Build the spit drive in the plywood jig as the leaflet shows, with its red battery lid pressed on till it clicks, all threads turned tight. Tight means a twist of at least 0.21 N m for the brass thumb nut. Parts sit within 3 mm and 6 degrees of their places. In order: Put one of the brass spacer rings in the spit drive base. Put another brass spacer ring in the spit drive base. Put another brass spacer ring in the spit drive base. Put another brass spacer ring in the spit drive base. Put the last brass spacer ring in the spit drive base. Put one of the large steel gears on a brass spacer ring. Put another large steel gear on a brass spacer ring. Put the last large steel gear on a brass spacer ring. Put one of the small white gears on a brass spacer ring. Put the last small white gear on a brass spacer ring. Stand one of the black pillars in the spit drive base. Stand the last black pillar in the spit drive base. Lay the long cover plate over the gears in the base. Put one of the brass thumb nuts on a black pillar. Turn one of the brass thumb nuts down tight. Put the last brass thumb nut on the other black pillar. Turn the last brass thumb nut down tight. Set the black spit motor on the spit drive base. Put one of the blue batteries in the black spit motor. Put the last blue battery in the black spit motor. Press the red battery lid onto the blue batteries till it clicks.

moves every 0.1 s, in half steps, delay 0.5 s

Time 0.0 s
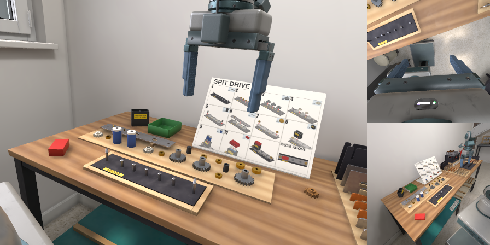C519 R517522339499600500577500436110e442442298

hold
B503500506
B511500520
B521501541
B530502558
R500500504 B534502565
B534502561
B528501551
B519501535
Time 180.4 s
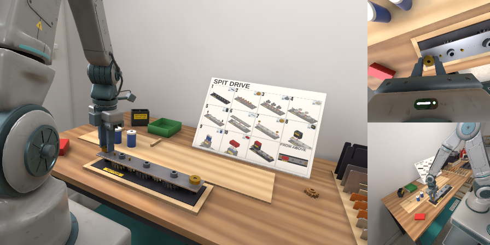C519 R448582406500600500572500431028e446451355

R499498498500614500500
R499498498500606500510
R499496498500570500507
hold
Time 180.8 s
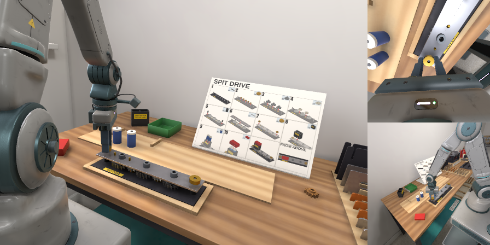C519 R448582406500600500502500400028e441451355

R502500499
R502502499500492500500
R500500500500456500500
R500500500500416500500
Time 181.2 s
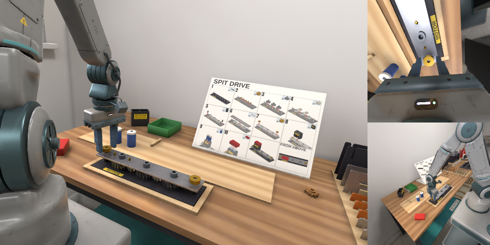C519 R448582406500600500439500421038e435452356

R500500500500392500500
R500500500500386500500
R500500500498386501500
R500500500498386501500
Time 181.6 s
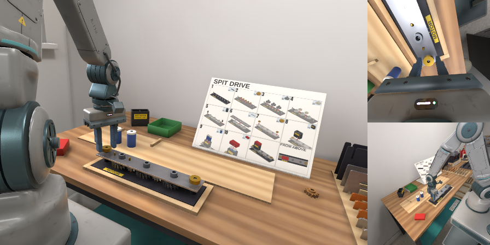C519 R448582406500600500432500427035e434452355

R500500500500386500500
R500498500500386500500
R500498500500386500500
R500500500500386500500
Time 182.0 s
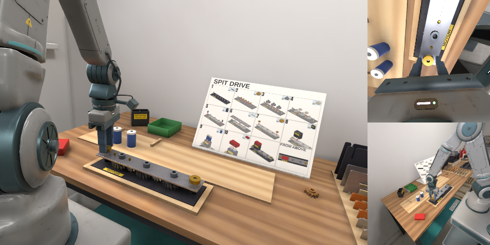C519 R448582406500600500489500401035e439451355

R500500500500386500500
R499500498500388500500
R500500500499388498500
R500502500499386498500
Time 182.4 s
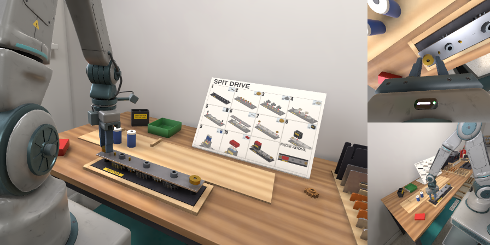C519 R448582406500600500570500428035e444451355

R500500500498386501500
R500500500498386501500
R500500500500386500500
R500500500500386500500
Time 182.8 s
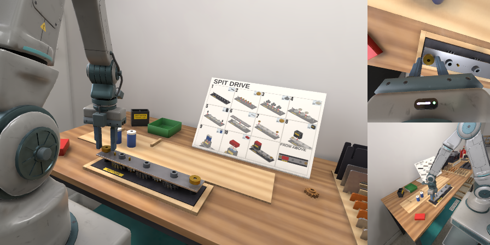C519 R448582406500600500600500498035e450451355

R500500500500388500500
R500500500500388500500
R499500498500386500500
R499500498500386500500
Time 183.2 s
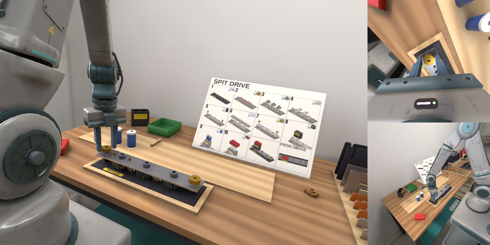C519 R448582406500600499572500570035e455452355

R500500500500386500500
R500500500500394500500
R500500500500430500500
hold
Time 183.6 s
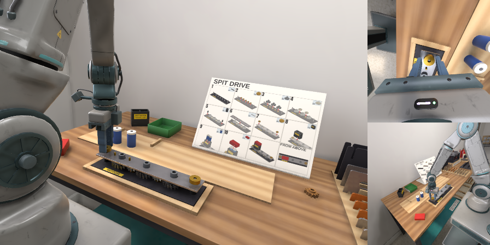C519 R448582406500600500502500600035e461452355

R500500500500496500500
R500500500500500500484
hold
hold
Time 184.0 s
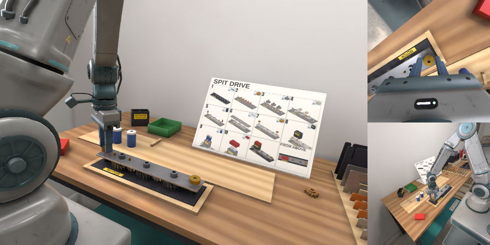C519 R448582406500600500433500574035e467454355

hold
hold
hold
R502500499500544500500
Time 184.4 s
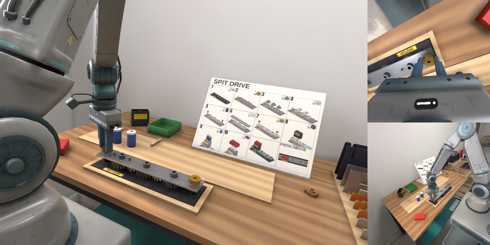C519 R448582406500600500429500570029e469454355

R502500499500588500500
R502500499500614500500
R502500499500616500500
R504500498500616500500
R504500498500616500500
R503500496500616500500
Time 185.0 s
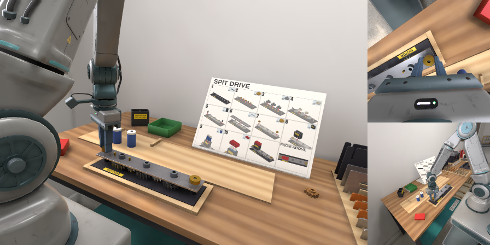C519 R448582406500600500442500582029e468454355

R503500496499616498500
R503498496499616498500
R503498496499616498500
R502498495500616500500
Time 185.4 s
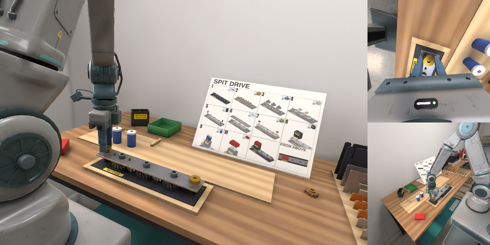C519 R447582406500600500517500599029e461453355

R502498495500616500500
R502498495500614500500
R502498495498614501500
R501498493498616501500
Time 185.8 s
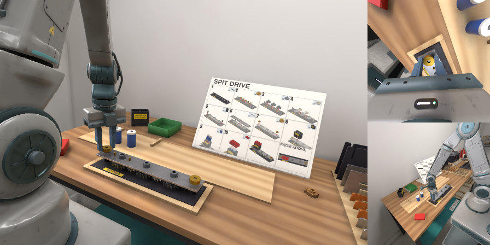C519 R448582406500600500582500558029e455452355

R499498494498616501500
R499498494500616500500
R499498494500616500500
R500498496501616502500
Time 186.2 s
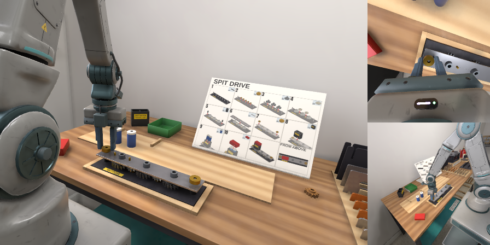C519 R448582406500600501599500484029e450451355

R498498496501616502500
R498498496501616502500
R498498496501616502500
R498498496501616502500
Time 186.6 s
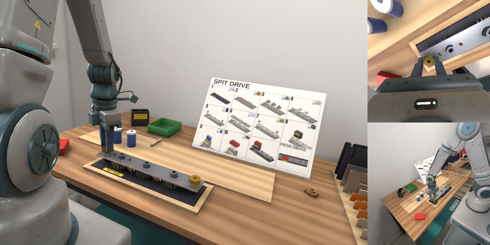C519 R448582406501600500558500418029e444451355

R499498498500608500510
R499498498500572500506
hold
hold
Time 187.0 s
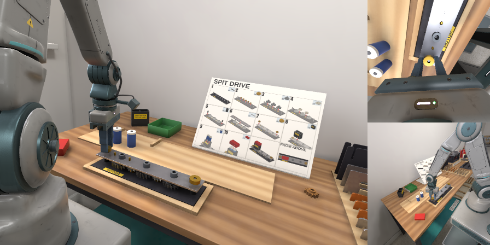C519 R448582406500600500483500401029e439452355

R501500502500492500500
R498500501500456500500
R500500500500416500500
R500498500500392500500
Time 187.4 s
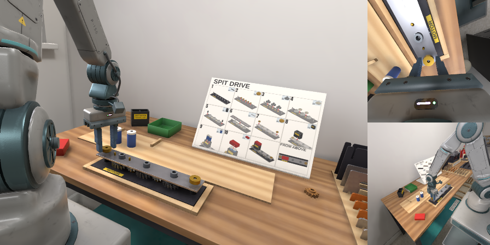C519 R448582406500600500431500427035e434452356

R500498500500386500500
R500500500500386500500
R500500500500386500500
R500500500500388500500
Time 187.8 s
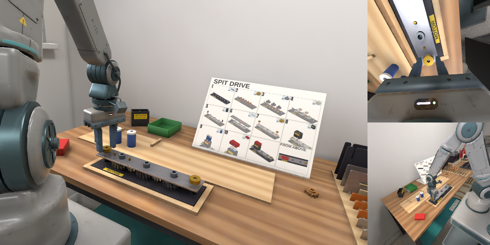C519 R448582406500600500444500417035e435452355

R500500500500388500500
R500500500499386498500
R500500500499386498500
R500500500500386500500
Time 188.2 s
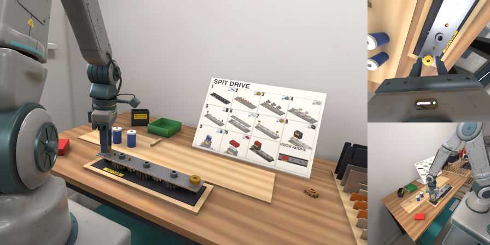C519 R448582406500600500518500402035e441451355

R500500500498386501500
R500500500498386501500
R500500500500386500500
R499500498500388500500
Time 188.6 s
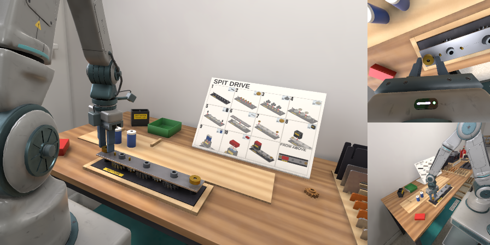C519 R448582406500600500582500443035e446451355

R499500498500388500500
R500500500499386498500
R500500500500386500500
R500500500500386500500
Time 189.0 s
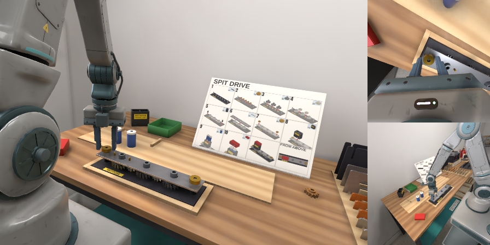C519 R448582406500600500598500518035e451451355

R500500500500386500500
R500500500500386500500
R500500500500388500500
R500500500500388500500
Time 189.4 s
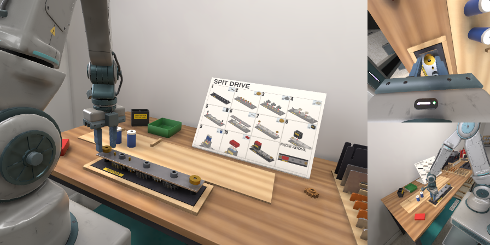C519 R448582406500600500557500582035e456452355

R500500500500394500500
R500500500500430500500
R502500499500470500500
R500500500
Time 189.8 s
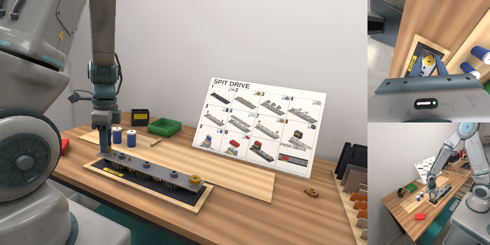C519 R448582406500600500482500598035e462453355

R500500500500500500484
hold
hold
hold
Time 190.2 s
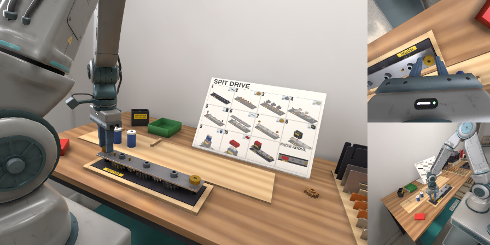C519 R448582406500600500429500571035e469454355

hold
hold
R500500500500544500500
R500500500500588500500
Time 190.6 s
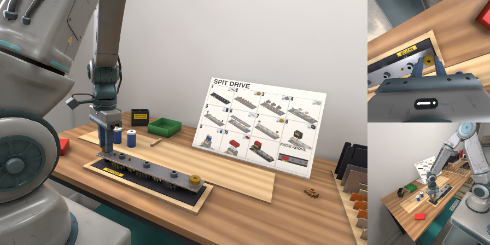C519 R448582406500600500429500570029e469454355

R502500499500614500500
R502500499500614500500
R501500497500614500500
R501500497500614500500
R501500497500614500500
R503500496500614500500
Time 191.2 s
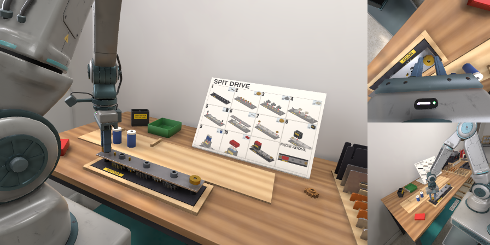C519 R448582406500600500460500592029e466454355

R503498496500614500500
R503498496499614498500
R503498496499614498500
R502498495500614500500
